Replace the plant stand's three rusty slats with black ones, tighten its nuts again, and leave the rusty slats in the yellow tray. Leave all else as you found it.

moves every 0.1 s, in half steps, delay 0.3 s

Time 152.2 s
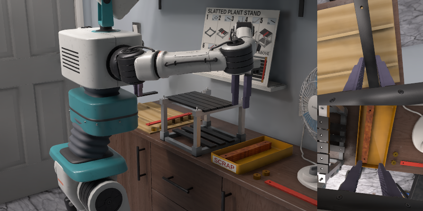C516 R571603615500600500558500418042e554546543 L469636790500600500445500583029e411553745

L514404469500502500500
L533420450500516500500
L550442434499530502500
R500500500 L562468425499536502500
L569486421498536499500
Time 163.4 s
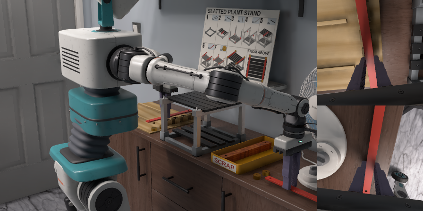C516 R601654555500600500420500440021e541561517 L504646722500600500562500422021e435556744

R461440555e499486497 L498400499
R452462571e504492506 L500400500
R447474580500502500500e511492512 L501400498e501476496
R447470580 L509404484e514462490
R450458577 L519416466499502502500e531452483
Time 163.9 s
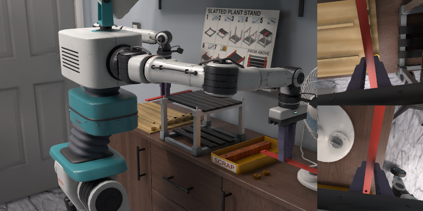C516 R596631562500600500420500440021e539555514 L504618722501600500562500422021e432546744

R452450573 L535442444502506501500
R454448571 L545472426500508500500
R455444574 L545490426500506500500
R453444573 L540498435500504500500
R455446574 L527502454499504497500
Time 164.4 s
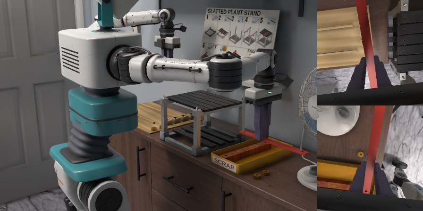C516 R582620583501600500419500441021e543552519 L509594714500600500561500421021e439536740

R457452575499496502500e525470552 L517502474
R464460566499480502500 L507500490
R474472555500462500500
R481480546502450501500
R484484543502444501500
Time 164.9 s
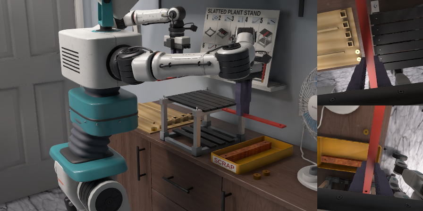C516 R570605603500600500420500440021e550546532 L518593699500600500557500418021e452534734

R486486544502440501500
R486488544500440500500
R486488544500442500500
R486488544500442500500
R486486544500440500500
